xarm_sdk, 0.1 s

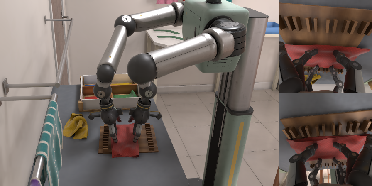R 472 84 31, -22 2 -98, -9 -100 0, 39, tips 0 -29 145, 23 102 129, 0 28 146, -23 102 130. L 384 90 30, 22 -2 -98, 9 100 0, 40, tips 0 30 145, 23 -103 129, 0 -28 146, -23 -101 130. Base. Camera 549 1211 800, -14 -89 -44, -99 15 3
right.set_servo_cartesian([472.1, 84.3, 30.7, 179.9, 12.8, -4.9])
right.set_gripper_position(266)
right.move_thumb(0.0, -29.5, 145.0)
right.move_index(23.0, 102.3, 129.3)
right.move_middle(0.0, 27.7, 146.3)
right.move_ring(-23.0, 101.5, 130.2)
left.set_servo_cartesian([384.4, 90.0, 30.3, 179.8, 12.6, 174.9])
left.set_gripper_position(270)
left.move_thumb(0.0, 30.0, 145.0)
left.move_index(23.0, -102.7, 129.0)
left.move_middle(0.0, -27.8, 146.2)
left.move_ring(-23.0, -101.4, 130.4)
base.move(0.0, 0.0, 0.0)

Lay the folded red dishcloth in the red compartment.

right.set_servo_cartesian([471.6, 83.8, 27.8, 179.9, 12.8, -5.0])
right.set_gripper_position(264)
right.move_thumb(0.0, -29.5, 144.5)
right.move_index(23.0, 102.9, 129.6)
right.move_middle(0.0, 28.0, 146.4)
right.move_ring(-23.0, 103.1, 129.6)
left.set_servo_cartesian([385.0, 89.9, 28.4, 179.8, 12.6, 174.9])
left.set_gripper_position(269)
left.move_thumb(0.0, 29.6, 144.5)
left.move_index(23.0, -102.8, 128.8)
left.move_middle(0.0, -28.2, 146.3)
left.move_ring(-23.0, -102.4, 129.6)
base.move(0.0, 0.1, 0.0)
